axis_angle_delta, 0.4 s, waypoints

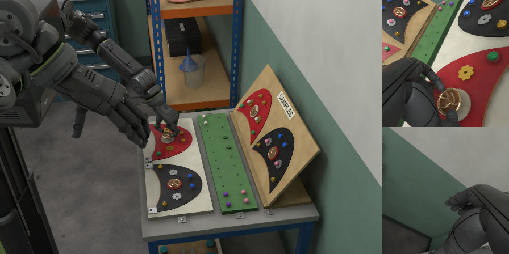R 365 -388 546, 0 0 -100, 100 0 0, 81, tips 13 -10 103, 18 89 104, 3 90 105, -11 90 102, -24 88 86. L 357 275 22, -1 -3 -100, -88 47 0, 20, tips 14 -16 91, 14 -60 92, 6 -38 53, -9 -35 47, -18 -35 43. Base. Camera 517 -872 923, -5 80 -60, 100 5 -2

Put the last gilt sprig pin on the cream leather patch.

right position: 0.0 0.0 0.0
left position: 0.0 0.0 -0.6; rotation: -0.04 -0.09 -1.00 0.3; gripper: 0.5; thumb: 0.0 -0.4 -0.2; index: 0.1 0.6 -0.2; middle: 0.0 0.0 0.1; ring: 0.0 0.0 0.0; little: 0.0 0.0 0.0
base: 0.0 0.0 0.0
